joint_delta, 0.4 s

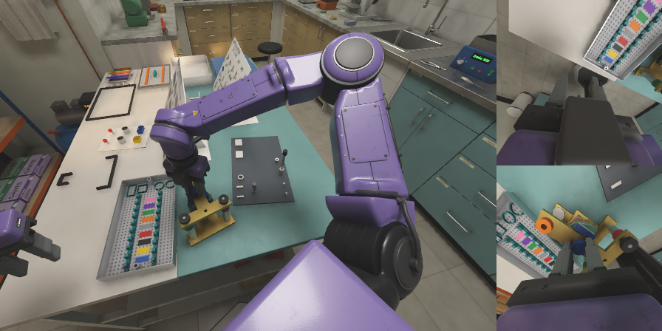R joints 132 37 52 113 94 83 90, 446 -138 141, 0 0 -100, -80 -60 0, 26. L joints 141 43 49 111 -30 -93 70, 453 187 201, 0 0 -100, -16 -99 0, 42. Torso joints 736. Base. Head -40 49. Camera 110 -50 600, 51 -42 -75, -64 -77 0

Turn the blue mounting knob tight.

R499500499500500498522510 L500500500499500500500500 B500500500 E500500
